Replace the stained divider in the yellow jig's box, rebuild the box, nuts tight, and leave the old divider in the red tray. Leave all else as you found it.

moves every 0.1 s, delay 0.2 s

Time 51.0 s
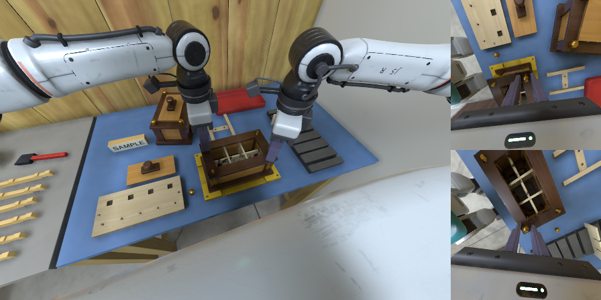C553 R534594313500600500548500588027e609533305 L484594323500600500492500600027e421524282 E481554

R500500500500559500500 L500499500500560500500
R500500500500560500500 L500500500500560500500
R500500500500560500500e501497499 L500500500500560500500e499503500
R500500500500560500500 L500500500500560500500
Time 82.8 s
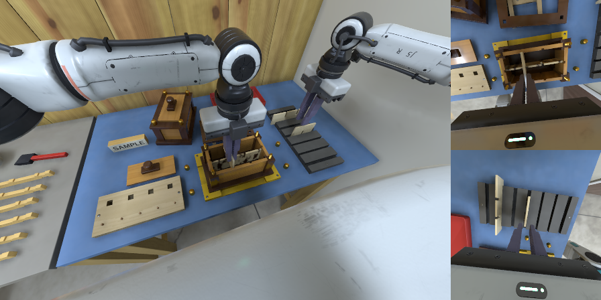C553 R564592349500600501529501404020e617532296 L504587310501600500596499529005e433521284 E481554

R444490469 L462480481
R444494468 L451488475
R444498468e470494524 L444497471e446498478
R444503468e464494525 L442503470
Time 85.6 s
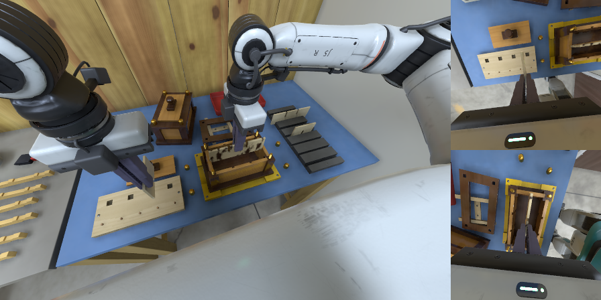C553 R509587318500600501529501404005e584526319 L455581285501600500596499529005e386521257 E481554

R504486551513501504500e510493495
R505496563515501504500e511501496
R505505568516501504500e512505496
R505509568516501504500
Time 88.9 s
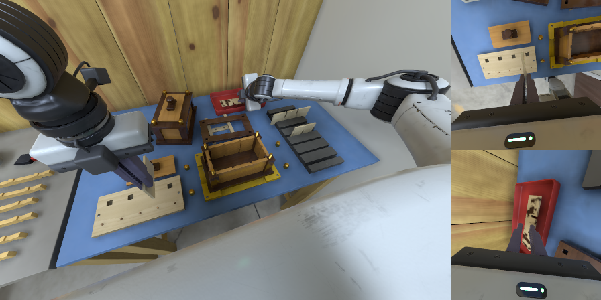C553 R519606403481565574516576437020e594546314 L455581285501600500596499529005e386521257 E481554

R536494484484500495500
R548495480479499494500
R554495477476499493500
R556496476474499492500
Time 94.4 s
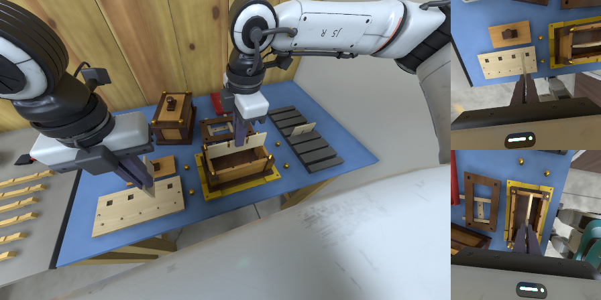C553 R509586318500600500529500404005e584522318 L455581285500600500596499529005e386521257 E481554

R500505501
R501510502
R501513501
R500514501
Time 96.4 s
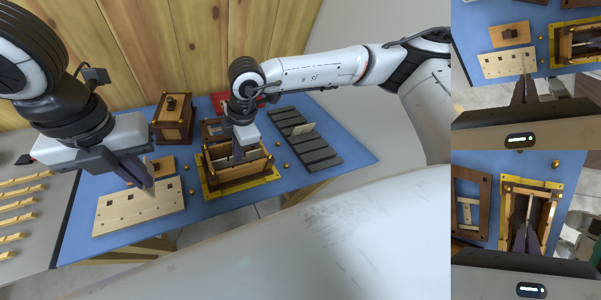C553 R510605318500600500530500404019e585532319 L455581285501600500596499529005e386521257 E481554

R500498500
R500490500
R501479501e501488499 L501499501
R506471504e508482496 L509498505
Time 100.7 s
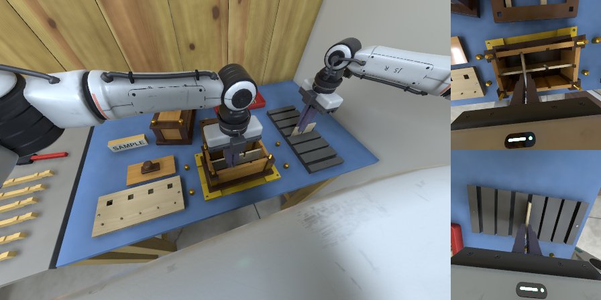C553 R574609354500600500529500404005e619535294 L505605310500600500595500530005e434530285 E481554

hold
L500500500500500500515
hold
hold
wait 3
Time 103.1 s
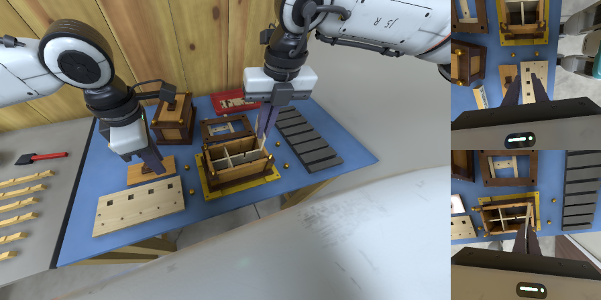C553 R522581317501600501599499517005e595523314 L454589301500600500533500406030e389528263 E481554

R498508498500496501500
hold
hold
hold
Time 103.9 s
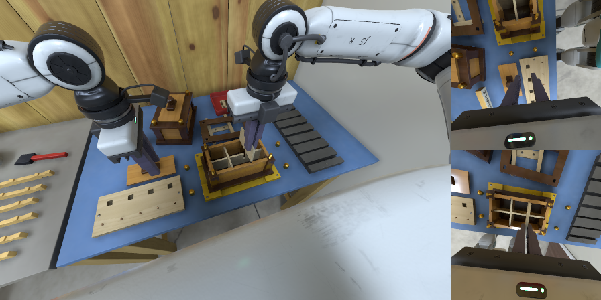C553 R518588315500600500595500530005e593525315 L453589301500600500529500404030e389528262 E481554

R500516500
R500518500
R500522500
R500524500
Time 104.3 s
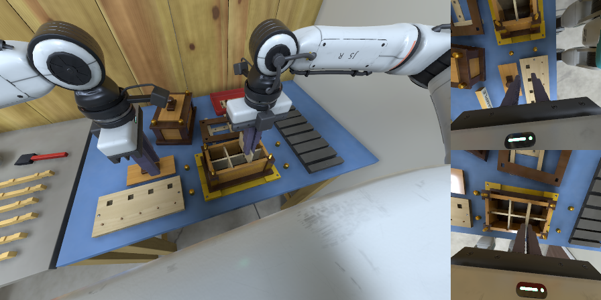C553 R518595315500600500595500530005e593529316 L453589301500600500529500404030e389528262 E481554

R500523500
R500520500
R500511500
hold
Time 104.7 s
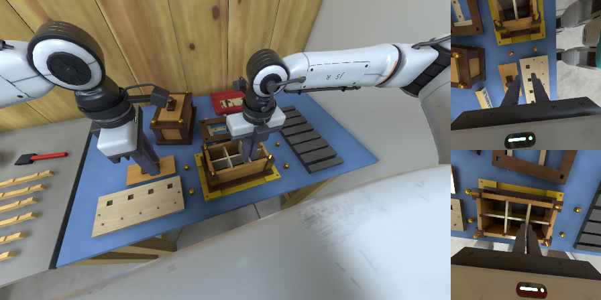C553 R518604315500600500595500530005e593533316 L453589301500600500529500404030e389528262 E481554

hold
R500500500500500500515
hold
hold
hold
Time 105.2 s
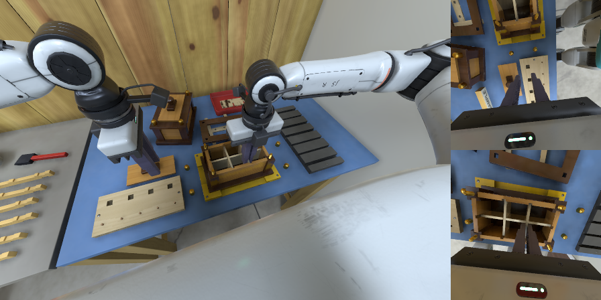C553 R518605315500600500595500530005e593534316 L453589301500600500529500404030e389528262 E481554

hold
hold
R500495500
R500486500
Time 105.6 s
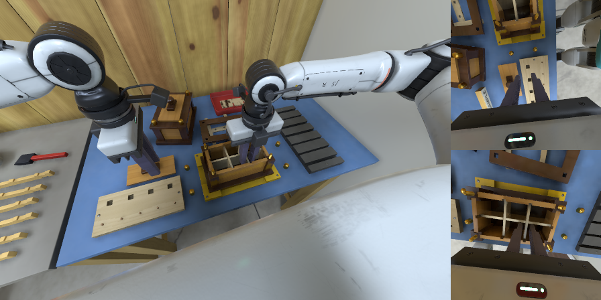C553 R518605315500600500595500530020e593534316 L453589301500600500529500404030e389528262 E481554

R500476501500502500500
R499470501500504500500e500483499
R496470509500513500526
R491474522500528499500
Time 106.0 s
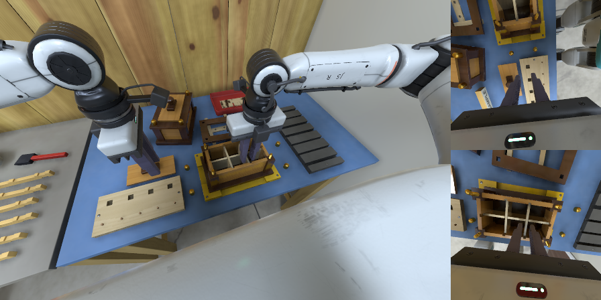C553 R517596315499600500596501527020e593529315 L453588301500600500529500404030e389528262 E481554

R485483536499540500500
R481496547500548500500
R480510552500552500500
R480522551500553500500e472505510
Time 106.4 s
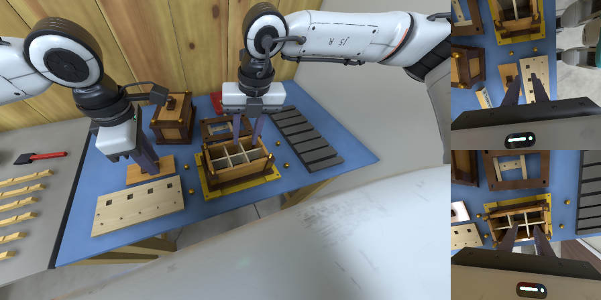C553 R512588329500600500596500473046e586525318 L453588301500600500529500404030e389527262 E481554

R483533544501552500500
R487542534501550500500
R492542522501542500500
R496533511502530500500
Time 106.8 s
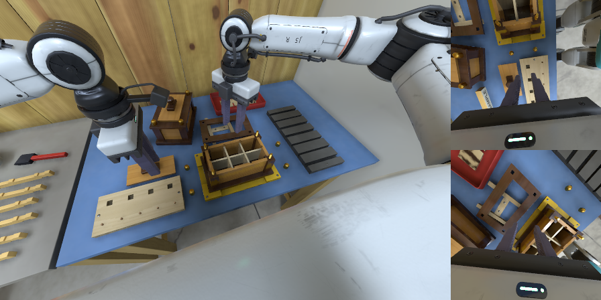C553 R504601348500600499549499413046e574530322 L453589300500600500529500404030e389528262 E481554

R499520503502517500500
R500509500501507501500
hold
hold
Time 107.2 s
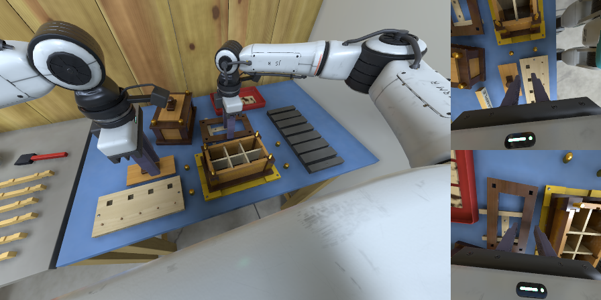C553 R503611351500600500521500402046e572534323 L453589300500600500529500404030e389528262 E481554

hold
R501507501
R502514502
R502517501
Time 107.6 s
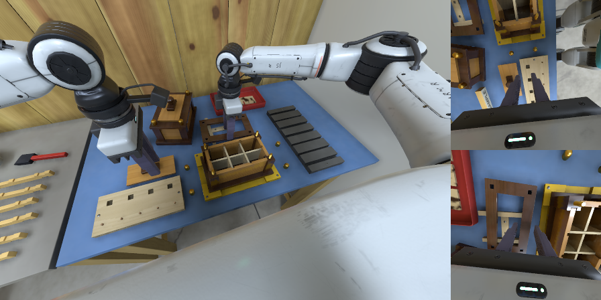C553 R503611351500600500521500402046e573535323 L453589301500600500529500404030e389528262 E481554

R501515500
R500510500
hold
hold
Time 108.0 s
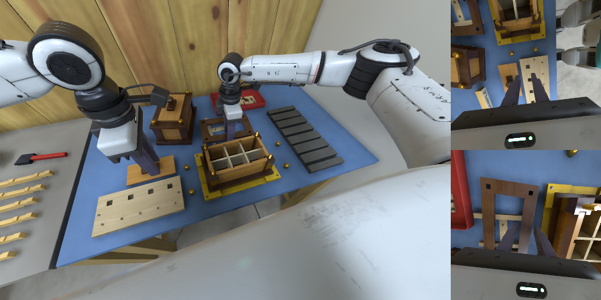C553 R504618351500600500521500402046e573538322 L453589301500600500529500404030e389528262 E481554

R500499500500500500460
R500499500500500500460
R500500500500500500460
R500500500500500500460
hold
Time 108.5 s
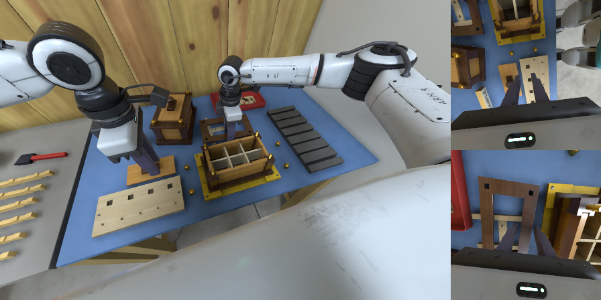C553 R504618351500600500521500402030e572538322 L453589301500600500529500404030e389528262 E481554

hold
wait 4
R500490500
R500478500
R500467499500499500500
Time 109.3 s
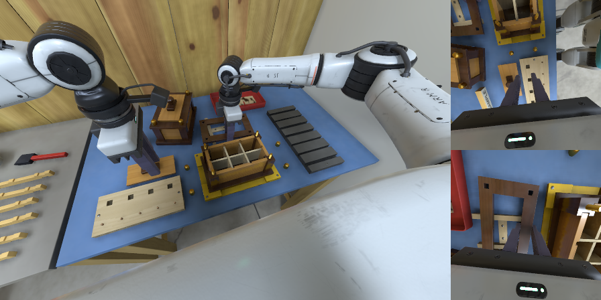C553 R504618351500600500521500402029e573537322 L453589301500600500529500404030e389528262 E481554

R501462495
R503456484500499500500
R506454471500498500500
R508459458500497500500e519477493
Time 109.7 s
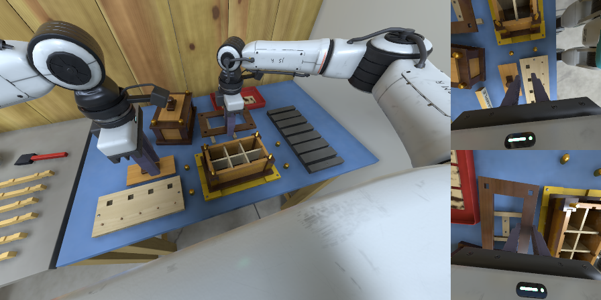C553 R504603350500600500522500402029e575530322 L453589300500600500529500404030e389528262 E481554

R510468449500497500500
R512478444499497499500
R512486442
R512498443499498500500
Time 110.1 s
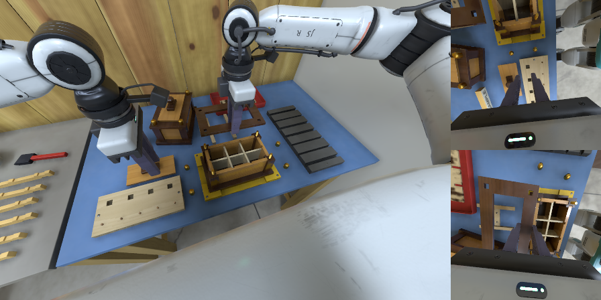C553 R509586328500600501526501404029e584522319 L453589301500600500529500404030e389528262 E481554

R510508449499497500500
R507515466
R503518484
R501513494
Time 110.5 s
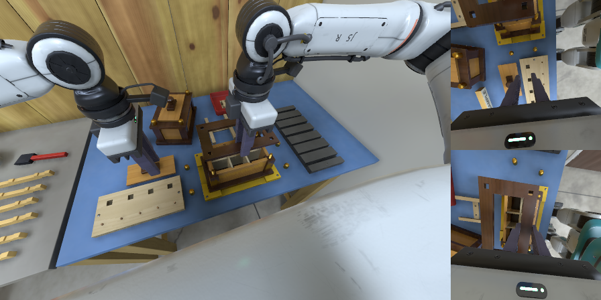C553 R513588308500600501529501404029e587523317 L453589301500600500529500404030e389528262 E481554

hold
hold
hold
R499505500e500497500
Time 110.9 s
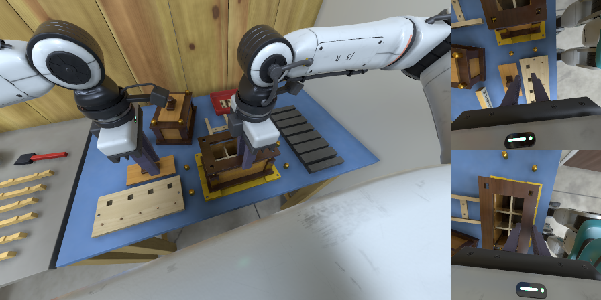C553 R513591306500600500529500404029e588524317 L453589301500600500529500404030e389528262 E481554

R499509501e499502501
R500511500e500506501
R500511500e500504500
R500511500
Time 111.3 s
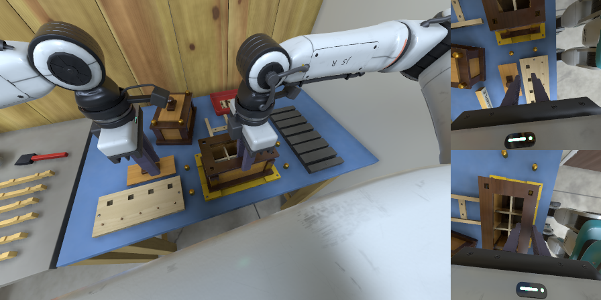C553 R513595306500600500529500404029e587526318 L453589301500600500529500404030e389528262 E481554

R500510500
R500506500
hold
hold
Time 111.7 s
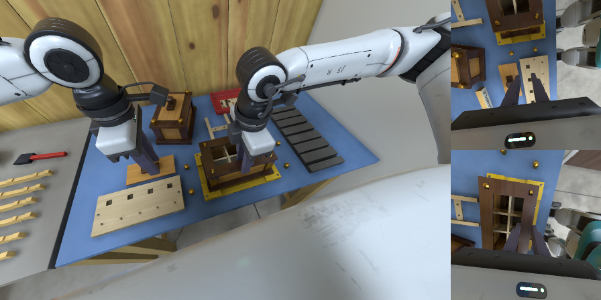C553 R513598306500600500529500404029e587526318 L453588301500600500529500404030e389527262 E481554

R500500500500500500517
hold
hold
hold
R500495500 L502498503
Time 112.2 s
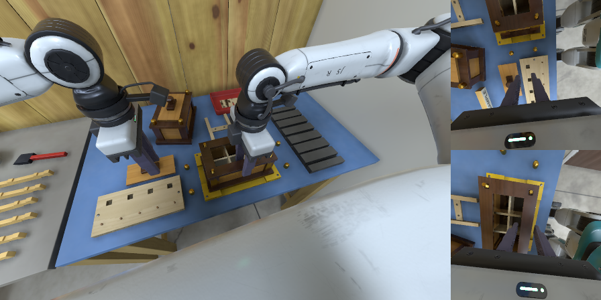C553 R513598306500600500529500404046e587526318 L453588301500600500529500404030e389527262 E481554

R500486500 L505494508
R503477501500498500484 L512500516
R509472503500494500500 L520518525
R522475507500488500500 L523534530e526514523
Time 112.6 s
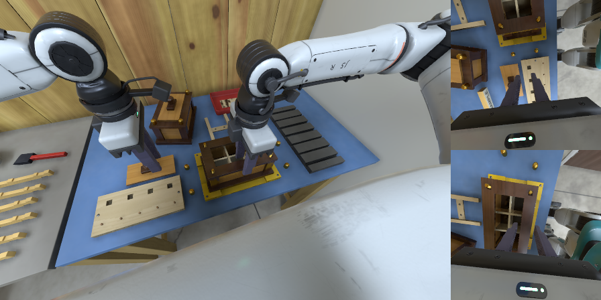C553 R514592306500600500530500405046e588524317 L456587304500600500529500404030e392527265 E481554

R539483511500482500500 L522543530e525517520
R550493514500479500500 L517541522
R555504515500478500500 L510533512
R553515515500478499500 L504520506
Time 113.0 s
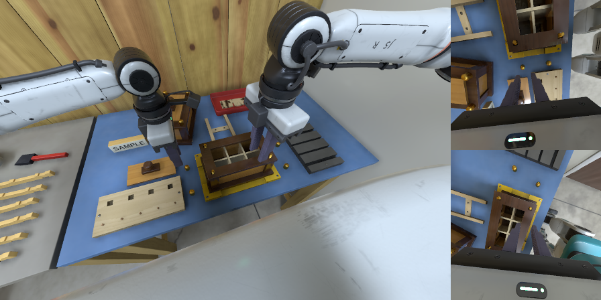C553 R531586311499600500556501417030e604524308 L465606316500600499529499404030e403535274 E481554

R550525514500478499500
R542535512500478499500
R532542509501479499500 L500500500
R520540506501482499500
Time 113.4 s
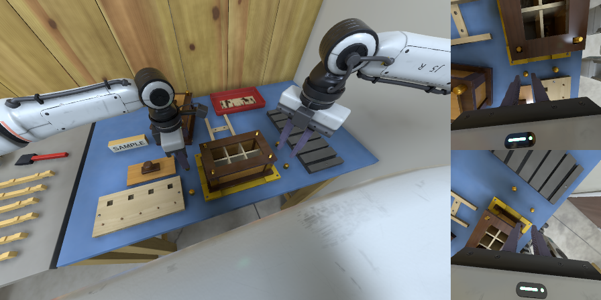C553 R551598317499600499579500439030e621532292 L466610317500600500529500404030e404538275 E481554

R509531503500487499500
R502518501500492500500
R500507500501497500500
hold
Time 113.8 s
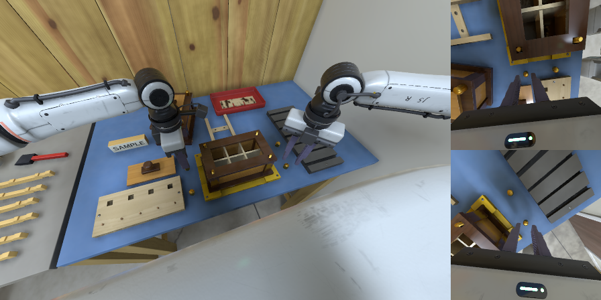C553 R555609318500600499588500453030e624535288 L466610317500600500529500404030e404538274 E481554

hold
R500500500
R500505500 L500505500
R500515501 L500515500
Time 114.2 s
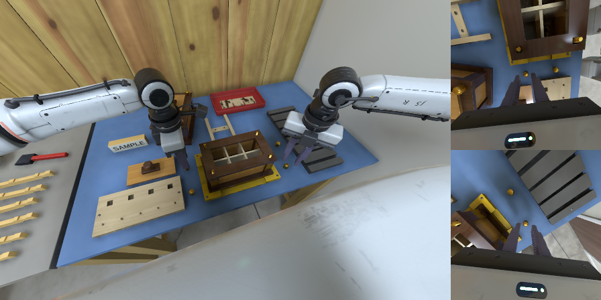C553 R555610318500600500588500453030e624535288 L466610317500600500529500404030e404538274 E481554

R500522501 L500523500
R500524501 L500524500
R500518500 L500518500
L500508500
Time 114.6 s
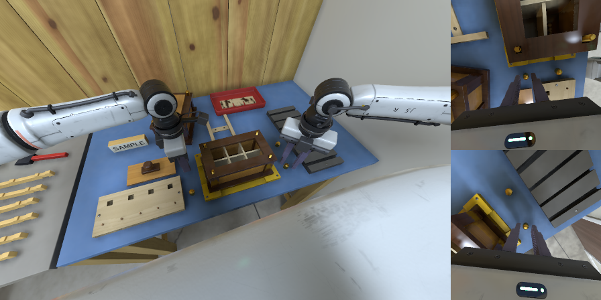C553 R555619318500600500588500453030e623537289 L466619317500600500529500404030e405542274 E481554

R500501500
hold
R500500500500500500470 L500500500500500500470
hold
hold
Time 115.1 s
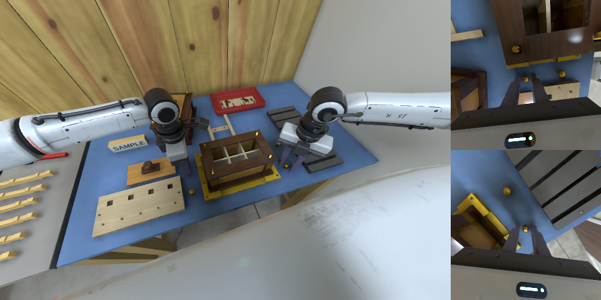C553 R555620318500600500588500453030e623538289 L466620317500600500529500404030e405544274 E481554

hold
hold
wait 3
R500491500500491500500 L500495500500491500500
R500481500500481500500 L500489500500480500500
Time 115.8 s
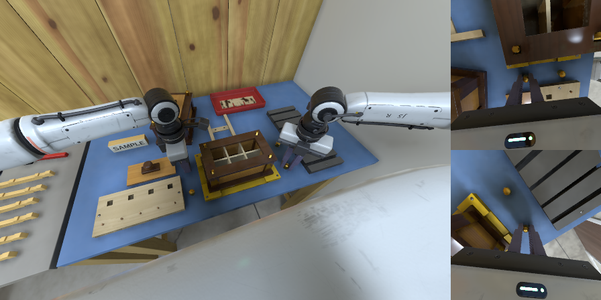C553 R555620318500600500588500453017e623538289 L466620317500600500529500404017e405544274 E481554

R498470500500470500500 L500481500500467500500e498489500
R495462499500461500500 L500475500500456500500
R489456497500454499500e494488508 L501472501500449500500e499494500
R482455496500450499500e489486516 L503471501499447500500e501486502
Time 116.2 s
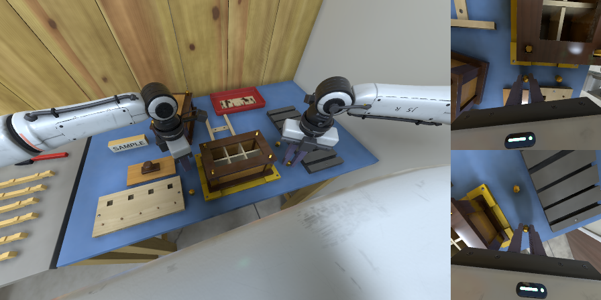C553 R554608318499600500600501494017e624535288 L466612317500600500569500428017e404540274 E481554

R474458495500448499500e483486523 L505472501499447500500
R469463493499448500500e477486527 L507471502500446501500
R466475492499453500500 L509472503500446500500
R467489492500460500500 L511474504500446500500
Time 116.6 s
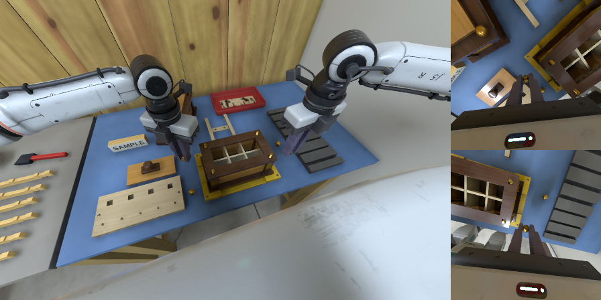C553 R546591316500600501582500557017e617529297 L467601318500600500599500489017e406533276 E481554

R478504495500469500500 L515476505500446500500
R491513498500479501500 L518478506500446500500
R498510499500489501500 L521481506500446500500e519486507
L523486507500447499500e520488507
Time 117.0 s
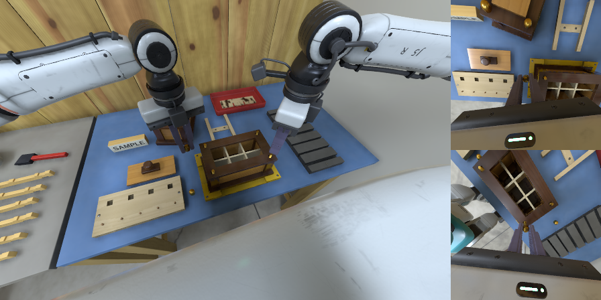C553 R535588313501600500540500592017e609528305 L473590319500600500576500565017e412528278 E481554

R500500500 L522497507501449499500e521494508
L518507506501453500500e517499506
L511512504500464500500
L504511502500476499500
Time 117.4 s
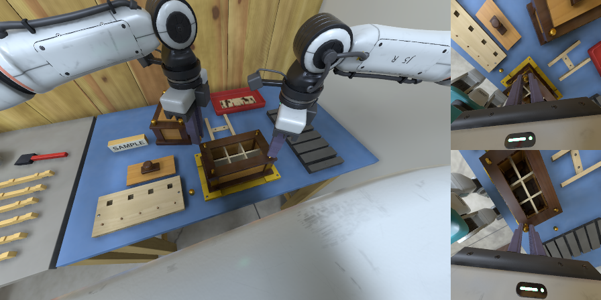C553 R534590313500600500534500594017e609529305 L483586322500600500509500600017e421525281 E481554

L500507500500488500500
L499502499500496500500
hold
hold
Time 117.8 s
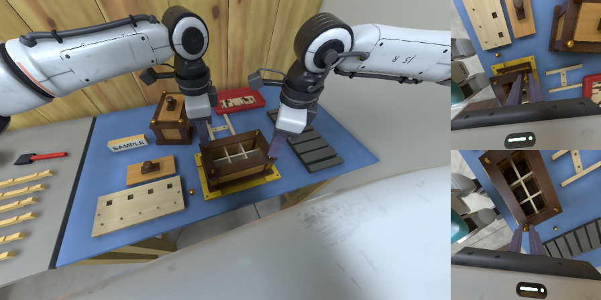C553 R534590313500600500534500594017e609529305 L484590323500600500478500598017e422526282 E481554

L500500500500500500500
R500502500 L500502500
R499505500 L500505500
R499506500 L500506500
R500506501 L500506500
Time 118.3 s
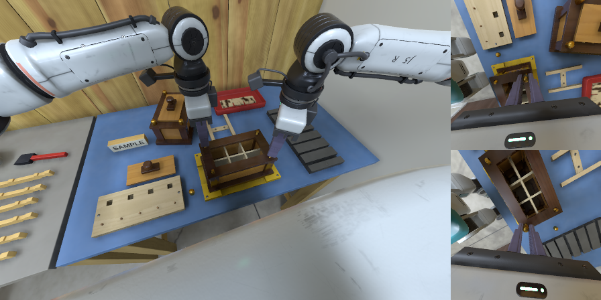C553 R534591313500600500534500594017e609529305 L484591323500600500478500598017e421527282 E481554

R500506500 L500505500
R500505500500506500500 L500505500500505500500
R500502500500527500500e499497500 L500503500500526500500
R500501500500547500500 L500501500500548500500
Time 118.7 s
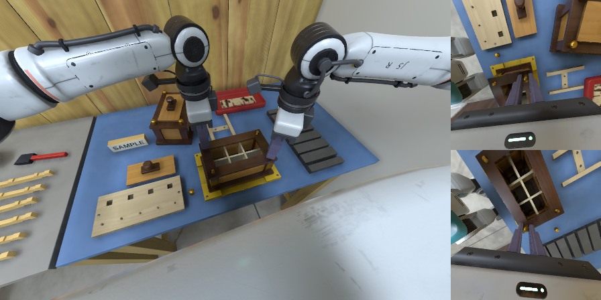C553 R534593313500600500535500594017e609530305 L484593323500600500479500598017e421528282 E481554

R500501500500556500500 L500501500500557500500e500501500
R500501500500558500500 L500501500500558500500
R500501500500559501500e502497498 L500501500500559500500
R500501500500558501500 L500501500500559500500
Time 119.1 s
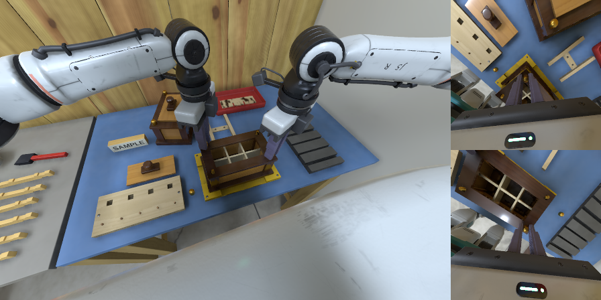C553 R534593313500600500587500550017e609529305 L484593323500600500546500589017e421529282 E481554

R500501500500558500500 L500501500500558500500e500500500
R499501500499559500500 L500501500500558500500
R499501500500559501500 L500501500500558500500
R499501500500558501500e501498499 L500501500500559500500
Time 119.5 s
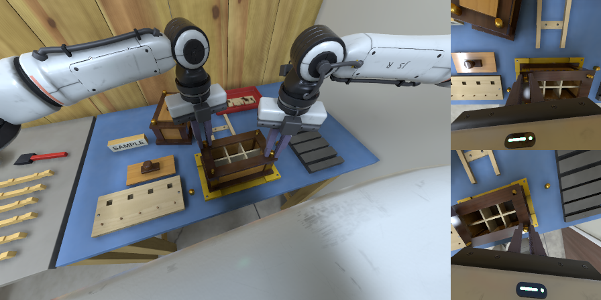C553 R534593313501600500589499455017e609528305 L484593323500600500599500511017e421529282 E481554

R500501500500558501500 L500501500500559500500
R499501500500559501500 L500501500500558500500
R499500500500559501500 L500501500500558500500e500501500
R499500500500558501500 L500501500500559500500
